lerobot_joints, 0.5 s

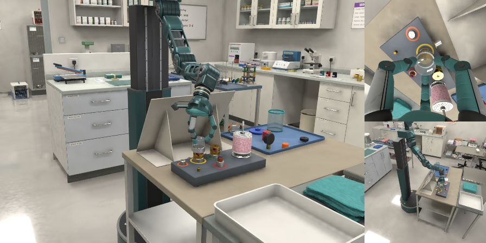R joints 15 41 53 -32 -69 -125, 604 -198 131, -1 0 -100, -42 91 1, 42, tips 0 -29 152, 26 15 152, -25 15 152. Torso joints 830. Base. Camera 1515 -916 508, -79 56 -26, 57 82 1
{"j1.pos": 15.2, "j2.pos": 41.0, "j3.pos": 52.9, "j4.pos": -31.5, "j5.pos": -69.1, "j6.pos": -125.5, "grip.pos": 28, "thumb_x.pos": 0.0, "thumb_y.pos": -28.8, "thumb_z.pos": 151.7, "index_x.pos": 25.5, "index_y.pos": 14.7, "index_z.pos": 151.8, "middle_x.pos": -25.4, "middle_y.pos": 14.6, "middle_z.pos": 151.8, "t1.pos": 829.9, "forward.pos": 0.0, "left.pos": 0.0, "turn_left.pos": 0.0}

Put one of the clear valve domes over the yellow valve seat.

{"j1.pos": 15.3, "j2.pos": 41.2, "j3.pos": 50.4, "j4.pos": -32.0, "j5.pos": -67.0, "j6.pos": -124.2, "grip.pos": 18, "thumb_x.pos": 0.0, "thumb_y.pos": -14.9, "thumb_z.pos": 146.7, "index_x.pos": 11.5, "index_y.pos": 4.7, "index_z.pos": 145.7, "middle_x.pos": -10.3, "middle_y.pos": -0.4, "middle_z.pos": 143.8, "t1.pos": 829.9, "forward.pos": 0.0, "left.pos": 0.0, "turn_left.pos": 0.0}
